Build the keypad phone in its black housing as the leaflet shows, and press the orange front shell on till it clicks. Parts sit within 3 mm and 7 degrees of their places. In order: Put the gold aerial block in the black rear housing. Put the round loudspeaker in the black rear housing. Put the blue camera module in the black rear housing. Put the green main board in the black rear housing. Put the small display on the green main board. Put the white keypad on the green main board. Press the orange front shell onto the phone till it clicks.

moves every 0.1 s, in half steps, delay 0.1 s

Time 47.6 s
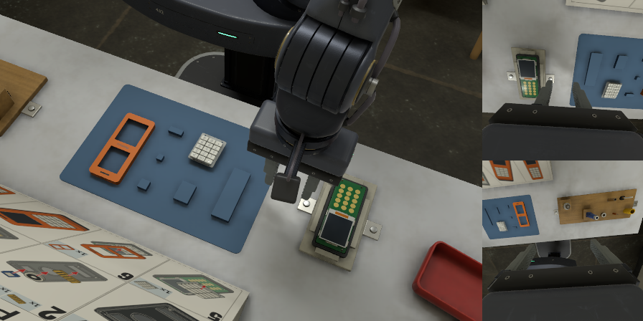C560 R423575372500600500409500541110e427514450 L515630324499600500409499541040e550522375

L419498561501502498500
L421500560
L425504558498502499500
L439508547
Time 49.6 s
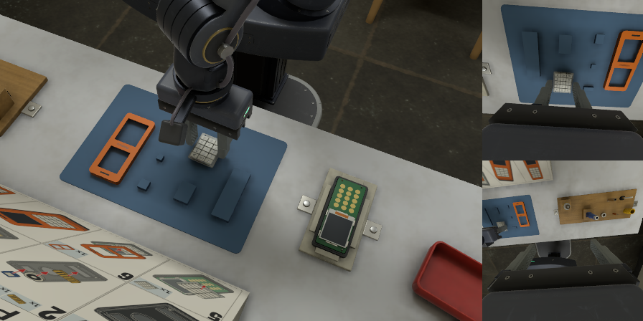C560 R423575372500600500409500541110e427514450 L492638341500600500410500543040e537523373

hold
hold
L502498501500500500489
hold
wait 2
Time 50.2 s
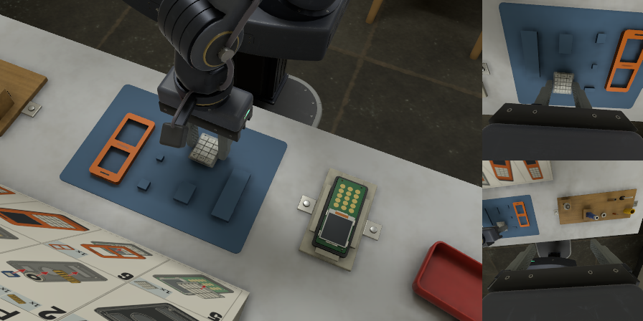C560 R423575372500600500409500541110e427514450 L492638341500600500410500543036e537523372

hold
hold
hold
L499500502500500500494
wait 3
L502490501
L504482500
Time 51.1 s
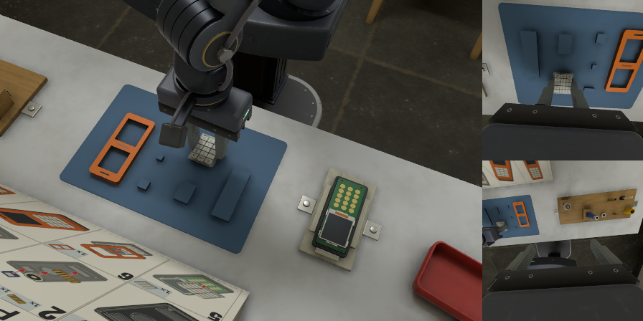C560 R423575372500600500409500541110e427514450 L492638341500600500410500543033e537523373

L522466493
L544458485
L567468474
L585484467500498500500
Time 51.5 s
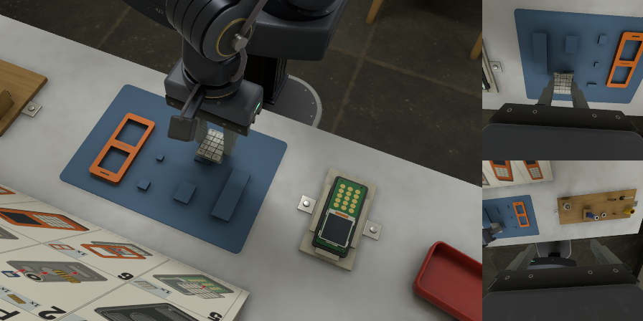C560 R422575372500600500409500541110e427514450 L497632339500600500410500543033e542521376

L594494463
L594498463501498498500
L595498461501496498500
L595498461
